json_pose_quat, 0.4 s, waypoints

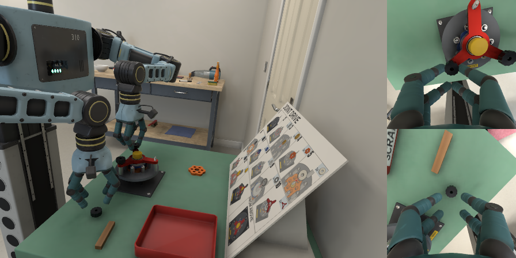R 335 -193 44, 0 0 -100, -81 -59 0, 33, tips 19 -25 131, 19 25 131, -19 24 131, -19 -24 131. L 317 13 99, -1 0 -100, -14 -99 0, 20, tips 18 19 131, 19 -18 131, -19 -8 127, -19 8 127. Base. Camera 647 -583 403, -20 92 -34, 97 24 9
{"right": {"position": [0.335, -0.193, 0.044], "rotation": [0.001, -0.891, 0.454, 0.001], "gripper": 0.033, "thumb": [0.019, -0.025, 0.131], "index": [0.019, 0.025, 0.131], "middle": [-0.019, 0.024, 0.131], "ring": [-0.019, -0.024, 0.131]}, "left": {"position": [0.317, 0.013, 0.099], "rotation": [0.001, 0.998, -0.068, -0.003], "gripper": 0.020, "thumb": [0.018, 0.019, 0.131], "index": [0.019, -0.018, 0.131], "middle": [-0.019, -0.008, 0.127], "ring": [-0.019, 0.008, 0.127]}, "base": [0.000, 0.000, 0.000]}

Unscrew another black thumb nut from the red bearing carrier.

{"right": {"rotation": [0.000, -0.891, 0.454, 0.000], "ring": [-0.019, -0.023, 0.131]}, "left": {"position": [0.320, 0.001, 0.098], "rotation": [0.001, 0.957, 0.289, -0.003], "gripper": 0.006, "thumb": [0.018, 0.016, 0.130], "index": [0.019, -0.014, 0.129], "middle": [-0.019, -0.006, 0.126], "ring": [-0.019, 0.006, 0.127]}}
